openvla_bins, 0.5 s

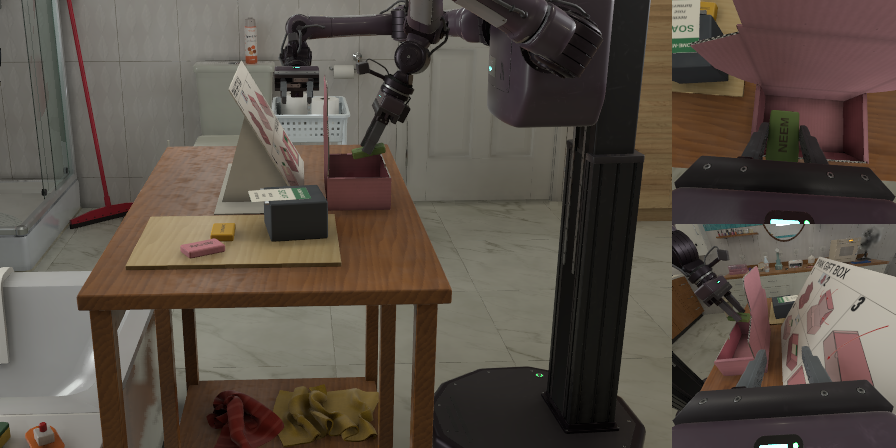R -95 -305 2065, 3 62 -78, -100 1 -3, 50. L 68 -170 1841, -44 86 26, -4 -31 95, 43. Base. Camera 1356, 0 -95 -32

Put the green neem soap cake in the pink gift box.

128 128 128 128 128 128 115 119 117 202 128 128 128 86 128 128 128
